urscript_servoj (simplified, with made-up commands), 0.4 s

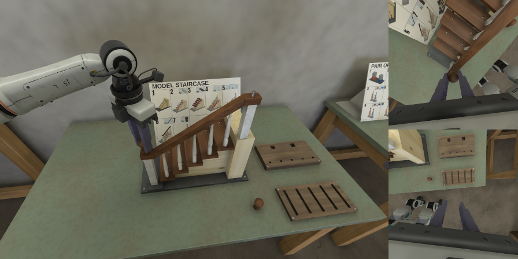R joints 117 74 -98 109 -77 105 36, 389 -380 1078, 0 0 -100, 1 -100 0, 38. L joints 82 40 -77 95 -95 98 20, 490 199 964, 0 0 -100, -55 -83 0, 29. Torso joints 385. Base. Head 6 43. Camera 152 8 1360, 73 8 -68, 11 -99 0
right: servoj([2.0411, 1.2890, -1.7054, 1.8946, -1.3409, 1.8334, 0.6219])
right: rq_move(178)
left: servoj([1.4368, 0.7033, -1.3458, 1.6543, -1.6617, 1.7140, 0.3478])
left: rq_move(196)
set_torso([0.385])
set_base([0.000, 0.000, 0.0000])
set_head([0.1058, 0.7523])

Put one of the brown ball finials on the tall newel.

right: servoj([2.0411, 1.2875, -1.7055, 1.8931, -1.3407, 1.8336, 0.6218])
left: servoj([1.4445, 0.7028, -1.3618, 1.6501, -1.6531, 1.7076, -0.4961])
left: rq_move(203)
set_head([0.1049, 0.7547])
